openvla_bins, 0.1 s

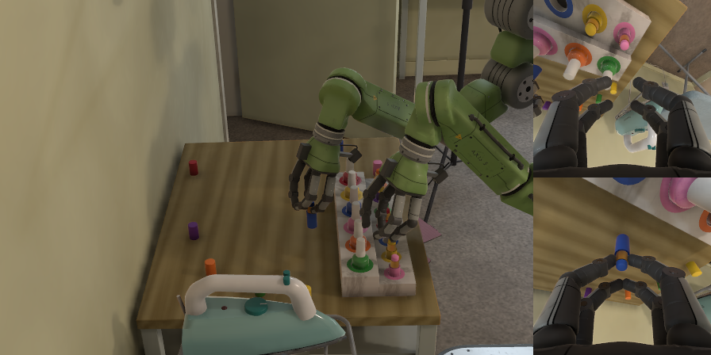R 78 56 1549, -28 89 37, 39 46 -80, 10, tips 18 -13 146, 18 13 145, -18 6 143, -18 -5 143. L 210 93 1375, -34 88 35, 37 46 -81, 26, tips 18 21 146, 18 -21 146, -18 -21 146, -18 20 146. Base. Camera 946, -5 -85 -52

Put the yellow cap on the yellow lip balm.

133 115 117 128 128 128 0 128 128 128 128 128 128 128 128 128 128 128 128 116 129 127 129 135 131 53 128 128 128 128 128 128 128 127 128 128 128 128 128 128 128
